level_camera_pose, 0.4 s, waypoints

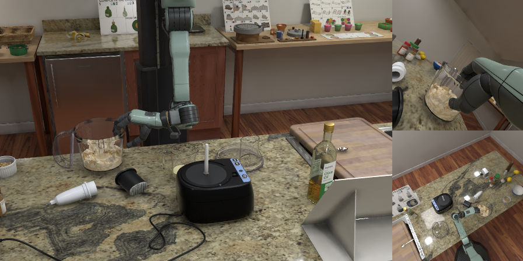R -265 746 1445, -65 76 2, -76 -65 3, 37, tips 20 28 148, 27 84 150, 5 85 150, -16 85 145. Base. Camera 873, 0 44 90, 100 -1 0
R434687611435576502424435503037t500500500i500500500m500500500r500500500 B500500500

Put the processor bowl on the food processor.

R434687611435576502424435503026t500505500i500492500m500492500r500492500
